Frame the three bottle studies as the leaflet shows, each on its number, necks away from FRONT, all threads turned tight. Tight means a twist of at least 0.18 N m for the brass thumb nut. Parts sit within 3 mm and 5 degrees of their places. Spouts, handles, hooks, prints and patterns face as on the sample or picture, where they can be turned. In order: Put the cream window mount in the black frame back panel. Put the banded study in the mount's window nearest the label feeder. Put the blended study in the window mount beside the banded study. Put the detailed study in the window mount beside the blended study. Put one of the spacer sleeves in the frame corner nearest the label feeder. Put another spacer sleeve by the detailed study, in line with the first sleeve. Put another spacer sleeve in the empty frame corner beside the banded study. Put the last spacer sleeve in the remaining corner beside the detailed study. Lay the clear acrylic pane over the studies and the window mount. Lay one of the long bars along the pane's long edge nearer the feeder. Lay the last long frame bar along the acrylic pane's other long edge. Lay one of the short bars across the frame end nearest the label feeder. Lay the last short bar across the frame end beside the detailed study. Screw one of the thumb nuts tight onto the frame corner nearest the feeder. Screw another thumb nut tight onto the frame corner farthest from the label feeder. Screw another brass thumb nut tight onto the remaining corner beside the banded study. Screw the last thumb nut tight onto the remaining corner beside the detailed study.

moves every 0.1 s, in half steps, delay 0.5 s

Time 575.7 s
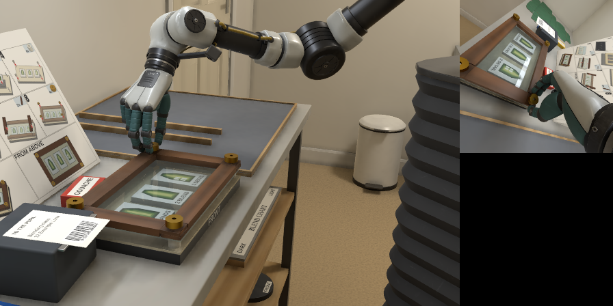C521 R465590504500600501482501402031t515524624i523570626m506570625r490540566l479539560e545546544

hold
hold
hold
R503496499
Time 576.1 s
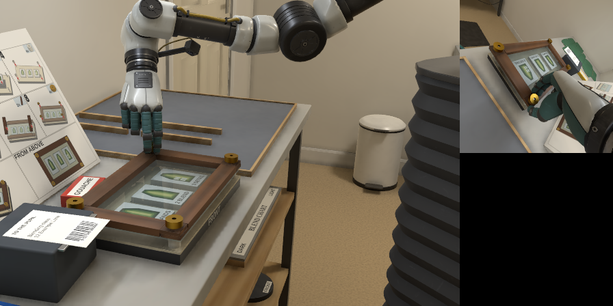C521 R465590504500600500520500402031t515524624i523570626m506570625r490540566l479539560e536537533

Rt500505500i500494500m500491500
hold
R504494500500502500500i500494500m500496500
Rt500504500i500495500m500497500
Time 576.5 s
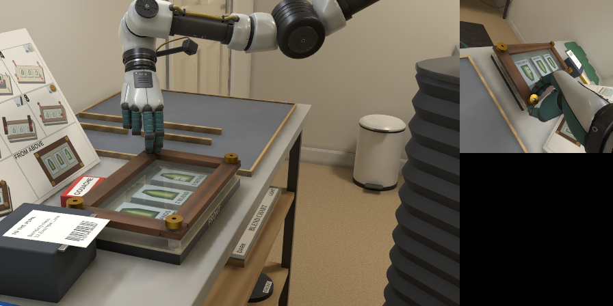C521 R465590504500600500521500402031t515524624i523570626m506570625r490540566l479539560e536537533

R504496500500504500500t501504499i500497499m500498499
Rt502518494i499490496m500491496r500500498l500500498
R504496500502510501500t504531487i498484494m499486493r500500497
R503496502502526501500t504529488i498485494l501500497
R504494500500542500500t504529488i497484494m500486494r500500497
